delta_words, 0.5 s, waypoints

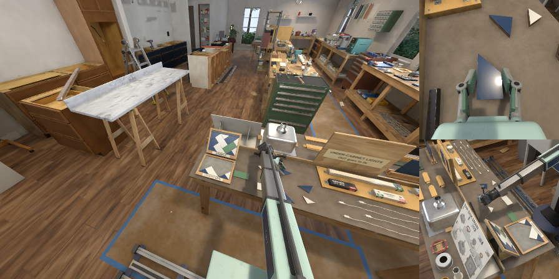R 543 861 625, 65 63 -42, -54 0 -84, 52. Base. Camera 1685, 0 66 75, 100 0 0

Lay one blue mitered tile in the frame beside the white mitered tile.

R left 14 up 40 away 1 tipaway 9 cw 6 tipleft 1 close 10 B500500500
